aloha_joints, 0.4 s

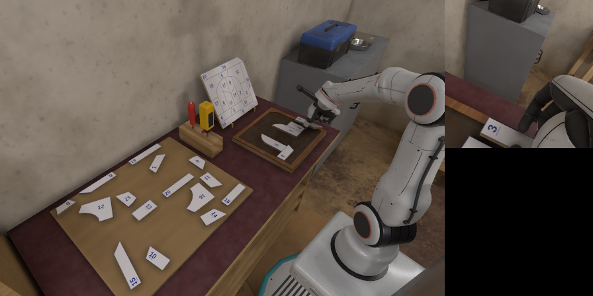R joints 35 3 122 -52 30 81, 507 -354 39, 26 4 -96, 13 -99 -1, 11, tips 25 44 155, 25 88 156, 9 64 89, -15 60 80, -31 60 72. Torso joints 408. Base. Camera 77 577 744, 54 -50 -67, -67 -74 1
[0.603, 0.046, 2.137, -0.900, 0.518, 1.413, 0.08, 0.025, 0.044, 0.155, 0.025, 0.088, 0.156, 0.009, 0.064, 0.089, -0.015, 0.060, 0.080, -0.031, 0.060, 0.072, 0.408, 0.000, 0.000, 0.000]

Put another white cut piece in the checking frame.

[0.598, 0.046, 2.138, -0.905, 0.520, 1.420, 0.00, 0.026, 0.057, 0.149, 0.027, 0.075, 0.150, 0.009, 0.064, 0.089, -0.015, 0.060, 0.079, -0.031, 0.060, 0.072, 0.408, 0.000, 0.000, 0.000]
